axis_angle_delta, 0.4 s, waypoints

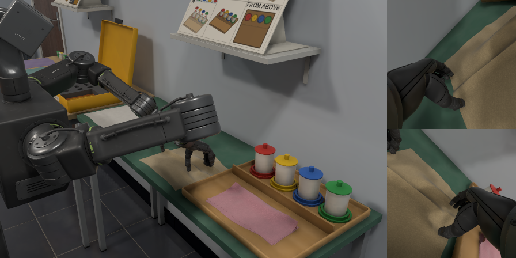R 531 -95 39, 0 0 -100, 100 -1 0, 56, tips 13 6 105, 17 75 106, 4 74 105, -10 75 102, -22 72 92. L 549 95 23, 0 0 -100, -100 0 0, 57, tips 13 -5 104, 18 -74 106, 3 -74 105, -11 -74 102, -23 -74 92. Base. Camera -100 -950 645, 53 74 -41, 81 -59 0

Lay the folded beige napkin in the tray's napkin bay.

right position: 1.7 0.5 -1.4; rotation: 0.09 -0.10 0.99 0.7; gripper: 4.6; thumb: 0.0 0.1 0.0; index: 0.0 -0.3 0.0; middle: 0.0 -0.2 0.0; ring: 0.0 -0.2 0.0; little: -0.1 0.3 -0.1
left position: -0.3 -0.6 -0.5; rotation: 0.19 0.98 -0.10 0.3; gripper: 4.7; thumb: 0.0 -0.2 0.0; index: 0.0 0.1 0.0; middle: 0.0 0.2 0.0; ring: 0.0 0.2 0.0; little: -0.1 -0.2 -0.1
base: 0.0 0.1 0.0
